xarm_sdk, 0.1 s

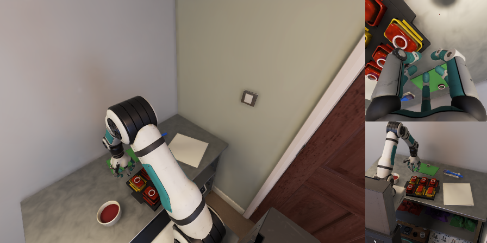R 586 11 105, -1 0 -100, 100 -2 -1, 44, tips 0 -30 147, 29 -9 147, 18 24 146, -18 24 146, -28 -10 146. Base. Camera 3 126 866, 55 -56 -62, -71 -70 0
arm.set_servo_cartesian([586.1, 10.7, 105.5, -179.6, 0.0, 88.7])
arm.set_gripper_position(237)
arm.move_thumb(0.0, -30.0, 146.5)
arm.move_index(28.8, -9.2, 146.7)
arm.move_middle(17.7, 24.5, 146.4)
arm.move_ring(-17.6, 24.2, 146.4)
arm.move_little(-28.4, -9.6, 146.4)
base.move(0.0, 0.0, 0.0)

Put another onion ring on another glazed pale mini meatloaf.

arm.set_servo_cartesian([641.0, 21.0, 105.4, -180.1, 0.0, 88.9])
arm.set_gripper_position(239)
arm.move_thumb(0.0, -30.4, 146.4)
arm.move_index(28.8, -8.8, 146.4)
arm.move_middle(17.7, 24.6, 146.3)
arm.move_ring(-17.3, 23.9, 146.1)
arm.move_little(-28.4, -9.7, 146.3)
base.move(0.0, 0.1, 0.0)
